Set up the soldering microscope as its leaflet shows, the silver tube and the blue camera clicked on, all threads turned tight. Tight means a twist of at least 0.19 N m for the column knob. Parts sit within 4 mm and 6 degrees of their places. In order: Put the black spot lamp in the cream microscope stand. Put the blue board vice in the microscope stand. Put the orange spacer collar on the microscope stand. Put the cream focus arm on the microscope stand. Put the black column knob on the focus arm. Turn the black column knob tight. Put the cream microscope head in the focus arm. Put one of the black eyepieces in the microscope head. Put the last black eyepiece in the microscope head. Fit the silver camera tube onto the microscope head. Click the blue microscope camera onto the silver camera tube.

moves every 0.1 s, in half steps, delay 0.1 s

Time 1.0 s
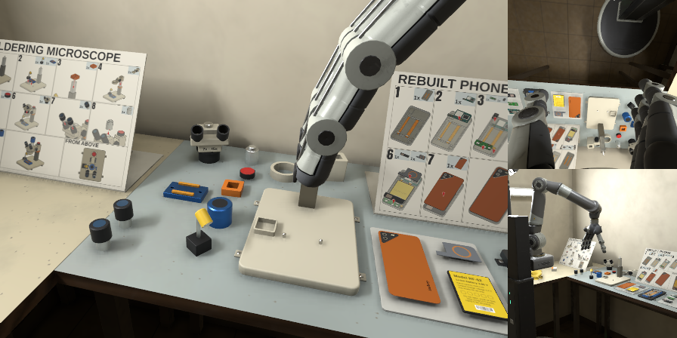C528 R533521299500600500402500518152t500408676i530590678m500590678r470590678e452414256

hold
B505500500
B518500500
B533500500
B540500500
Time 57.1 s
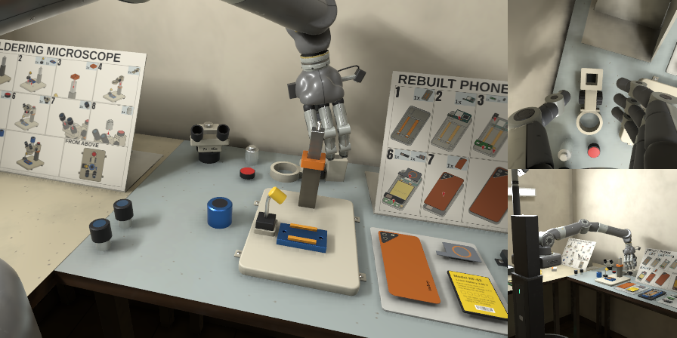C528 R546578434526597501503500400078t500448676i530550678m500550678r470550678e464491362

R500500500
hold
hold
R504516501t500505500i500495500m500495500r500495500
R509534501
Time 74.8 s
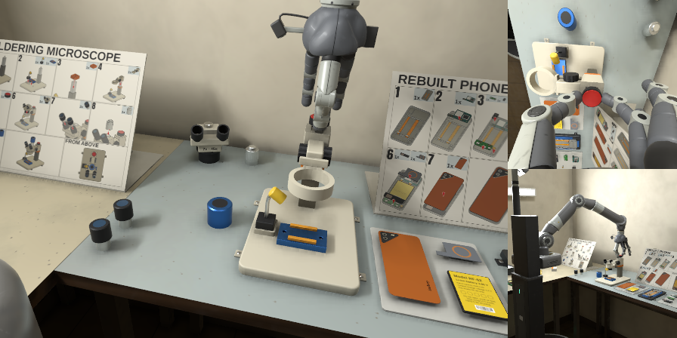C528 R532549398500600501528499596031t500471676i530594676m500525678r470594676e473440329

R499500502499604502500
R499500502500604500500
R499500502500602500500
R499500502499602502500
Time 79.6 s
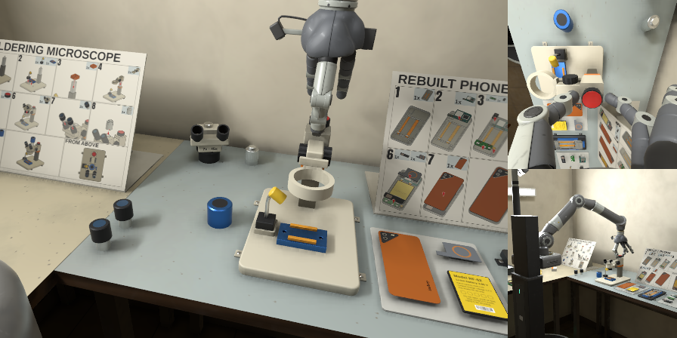C528 R532550398500600500516500599046t500464676i530624657m500533678r470625657e474441329

R501500498500394500500
R500500500500394500500
R500500500500396500500
R500500500500396500500
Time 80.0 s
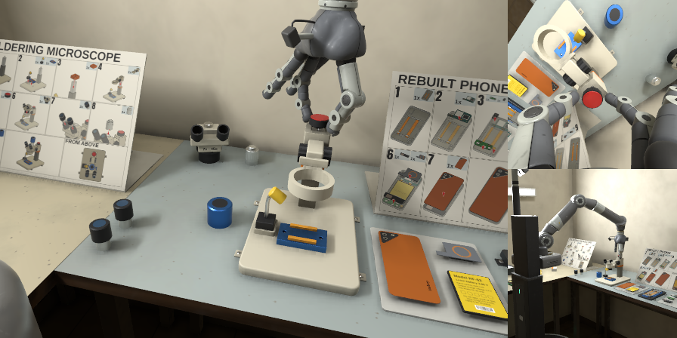C528 R532550398500600500438500578046t500464676i530624657m500533678r470625657e479440325

R500500500500398500500
R500500500500408500500
R500500500500446500500
hold
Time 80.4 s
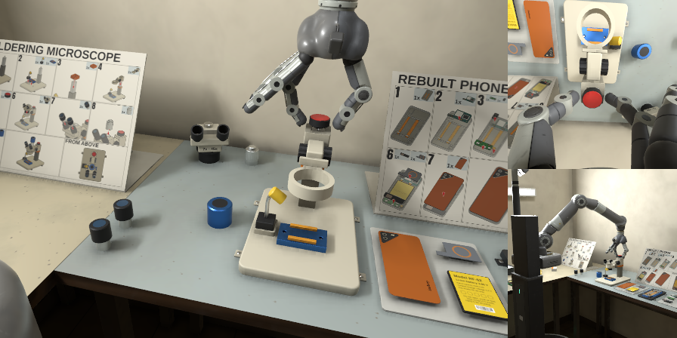C528 R532550398500600500401500513046t500464676i530624657m500533678r470625657e484440321

hold
hold
Rt500505500m500494500
R500498500500504500500
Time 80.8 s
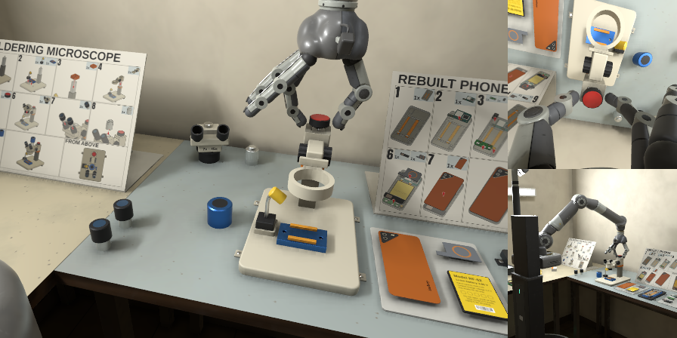C528 R532550398500600500400500506046t500464676i530624657m500533678r470625657e485440321

R500498500500528500500t500505500m500494500
R500500500500556500500t500505500m500494500
R500500500500580500500t500505500m500499500
R500500500500598500500t500501500m500497499
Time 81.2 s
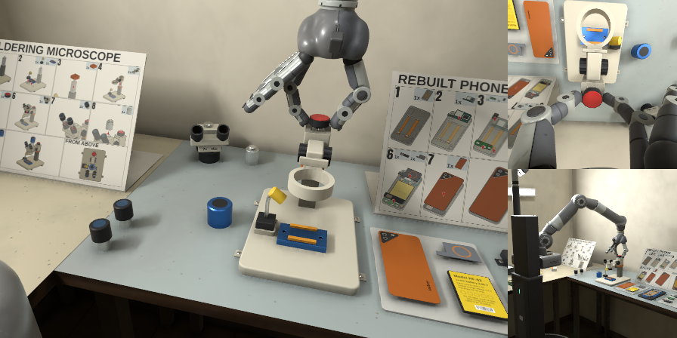C528 R532550398500600500404500528035t500469676i530624657m500528679r470625657e483440322

R500500500500604500500t500505498i500499501m500490496r500497503
R499500502500606500500t500510497i500495505m500481494r500495505
R500500500500606500500t500513495i500491508m500478492r500493506
R500498500500604500500t500513496r500492506
